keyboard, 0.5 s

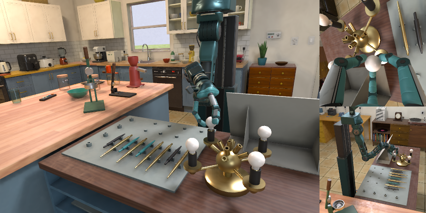R 177 308 718, 11 87 -48, -19 49 85, 35, tips 0 -25 152, 23 13 152, -23 13 152. Base. Camera 481, -2 31 95, 100 6 0

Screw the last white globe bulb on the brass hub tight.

> a1 r1 e13 x15
